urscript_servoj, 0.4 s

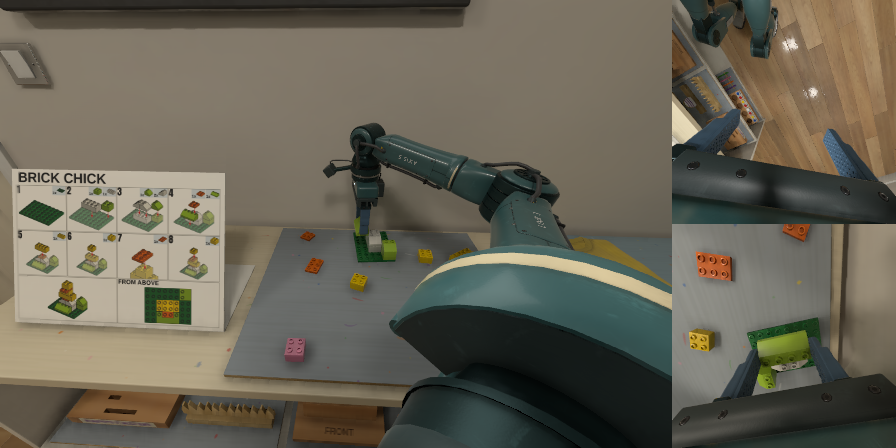R joints 69 80 -61 83 -94 98 -42, 417 -544 90, 1 1 -100, 69 -72 0, 63. L joints 2 117 31 123 -48 99 -136, 282 306 276, 0 0 -100, 0 100 0, 110. Torso joints 256. Base. Head -49 32. Camera 88 -67 445, 56 -64 -53, -75 -66 0
servoj([1.2078, 1.4024, -1.0560, 1.4455, -1.6427, 1.7100, -0.7408]) # right
rq_move(110) # right
servoj([0.0434, 2.0464, 0.5421, 2.1526, -0.8457, 1.7338, -2.3728]) # left
rq_move(0) # left
set_torso([0.256])
set_base([0.000, 0.000, 0.0000])
set_head([-0.8514, 0.5620])

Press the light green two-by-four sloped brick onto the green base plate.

servoj([1.1862, 1.4125, -1.0643, 1.4579, -1.6367, 1.6802, -0.7370]) # right
rq_move(133) # right
set_base([0.000, 0.000, 0.0002])
